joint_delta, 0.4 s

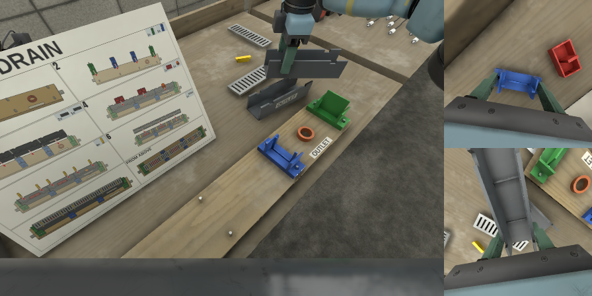R joints 132 11 -106 42 -72 89 -60, 684 -161 113, 0 0 -100, -100 1 0, 56. L joints 116 62 -86 84 85 -75 10, 602 434 39, 24 -5 -97, -21 -98 0, 83. Torso joints 348. Base. Head 0 56. Camera 205 0 417, 56 0 -83, 0 -100 0

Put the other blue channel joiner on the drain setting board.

R501499499499499501500490 L496500500501498505502481 B500500500 E499500
